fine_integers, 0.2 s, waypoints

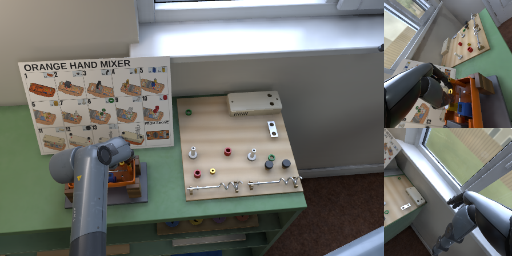R 421 -331 405, 0 0 -100, 100 0 0, 96, tips 17 -13 122, 29 106 123, 6 107 125, -18 107 121. L 584 352 118, 29 -3 -96, -24 97 -10, 2, tips 16 -34 123, 25 -60 125, 6 -45 66, -13 -42 59. Camera 104 381 1011, 48 -24 -84, -41 -91 4
42093,-33084,40480,-22251,-22142,-13,9600,1687,-1274,12192,2906,10600,12348,560,10702,12460,-1797,10681,12107,58450,35174,11795,-3626,28328,-916,210,1637,-3390,12344,2471,-6031,12450,560,-4471,6627,-1345,-4208,5851

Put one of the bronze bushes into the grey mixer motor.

42099,-33085,40476,-22250,-22143,-15,9600,1682,-1267,12195,2905,10593,12350,560,10697,12462,-1797,10676,12109,58462,35174,11681,-3620,28323,-917,0,1802,-3846,12236,2466,-5665,12311,560,-4470,6637,-1357,-4204,5860
